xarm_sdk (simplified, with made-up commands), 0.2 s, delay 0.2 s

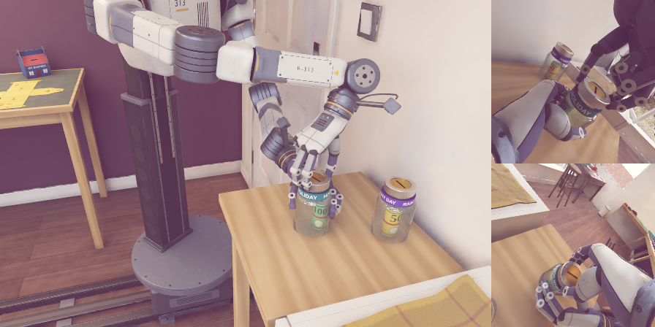R 640 -154 136, 0 0 -100, -25 -97 0, 52, tips 17 14 125, 24 80 125, 5 82 125, -10 42 56, -22 42 51. L 636 -155 63, 43 -85 -31, -89 -46 0, 73, tips 14 -4 125, 21 -92 127, 5 -92 126, -12 -92 122, -27 -91 109. Camera 941 -765 557, -54 67 -50, 78 63 0
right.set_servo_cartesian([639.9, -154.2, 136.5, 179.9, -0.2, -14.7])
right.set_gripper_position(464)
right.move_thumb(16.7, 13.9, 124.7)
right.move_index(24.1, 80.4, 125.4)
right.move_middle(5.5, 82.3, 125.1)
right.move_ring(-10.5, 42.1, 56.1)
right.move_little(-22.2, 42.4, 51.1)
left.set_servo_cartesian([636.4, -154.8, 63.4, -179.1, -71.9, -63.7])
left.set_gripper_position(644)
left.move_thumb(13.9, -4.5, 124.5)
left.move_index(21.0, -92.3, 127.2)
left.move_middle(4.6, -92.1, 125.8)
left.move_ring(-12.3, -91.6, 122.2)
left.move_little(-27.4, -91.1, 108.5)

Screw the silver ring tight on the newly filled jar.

right.set_servo_cartesian([639.0, -155.3, 135.2, 180.2, 0.1, -25.3])
right.set_gripper_position(335)
right.move_thumb(19.3, 58.6, 109.4)
right.move_index(22.0, 56.6, 120.4)
right.move_middle(5.2, 57.9, 118.1)
right.move_ring(-10.7, 42.3, 56.1)
right.move_little(-21.7, 41.9, 51.2)
left.set_servo_cartesian([637.0, -155.3, 62.5, -180.0, -71.8, -62.8])
left.set_gripper_position(514)
left.move_thumb(16.7, -49.4, 115.5)
left.move_index(20.0, -78.4, 128.5)
left.move_middle(4.0, -73.7, 122.8)
left.move_ring(-12.3, -83.6, 122.1)
left.move_little(-27.7, -92.7, 108.5)
